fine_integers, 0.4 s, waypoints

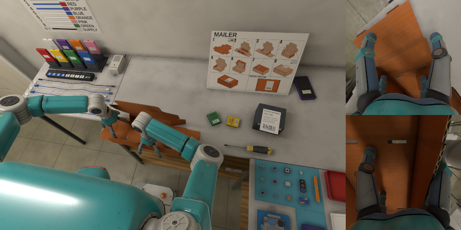R 364 -47 776, -8 0 -100, -67 74 6, 126, tips 0 -74 123, 72 0 123, 0 73 123, -74 0 123. L 432 165 796, 1 -2 -100, 97 23 1, 126, tips 0 73 123, 73 0 123, 0 -72 123, -72 0 123. Base. Camera 93 -316 1653, 44 20 -87, 20 -97 -13
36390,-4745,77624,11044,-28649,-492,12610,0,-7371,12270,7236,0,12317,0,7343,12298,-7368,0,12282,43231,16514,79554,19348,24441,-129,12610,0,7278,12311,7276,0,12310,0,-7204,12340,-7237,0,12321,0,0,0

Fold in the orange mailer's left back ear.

36077,-5084,76008,10828,-28081,-953,11788,0,-5216,12780,7336,0,12317,0,7220,12347,-5701,0,12774,43560,13149,79139,17429,25899,-233,12610,0,7273,12312,7280,0,12308,0,-7238,12327,-7532,0,12236,7,-1,1
